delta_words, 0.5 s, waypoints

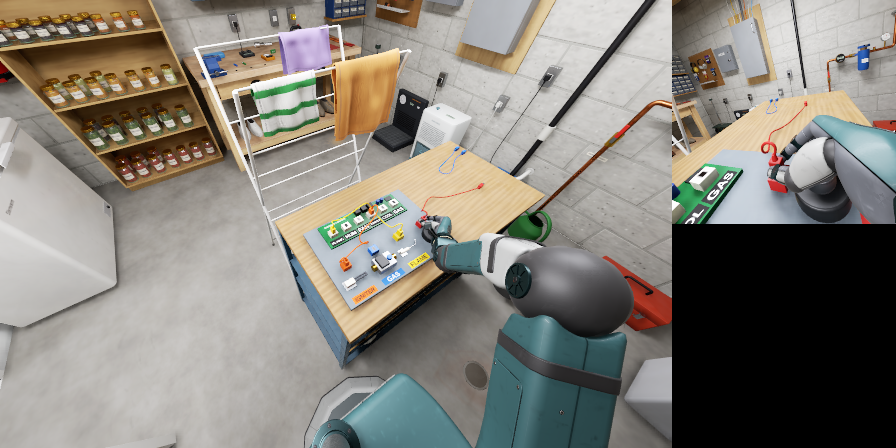R 321 635 515, -38 57 73, 86 -6 50, 0, tips 19 37 124, 16 58 126, 7 45 62. Base. Head 58 52. Camera 684, 0 79 62, 100 0 0

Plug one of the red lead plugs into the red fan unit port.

R up 4 tipnear 1 open 1t502535482i507463478m500500500 B500500500 E499500
